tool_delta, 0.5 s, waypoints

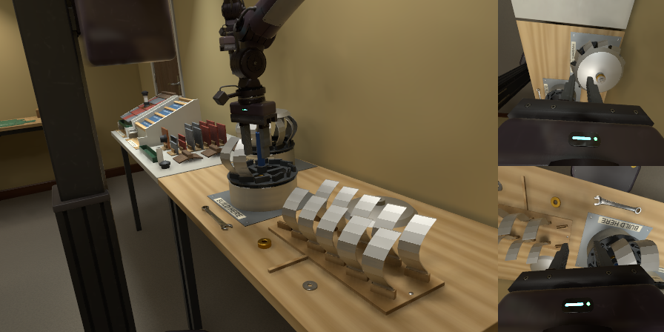R 0 225 866, 2 100 2, -71 0 71, 48. L -44 51 1394, 0 100 -1, 89 0 46, 22. Base. Camera 1183, -2 29 96, 100 8 0

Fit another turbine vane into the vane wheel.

R540373546499497534499 L500500500500500500500 B500500500
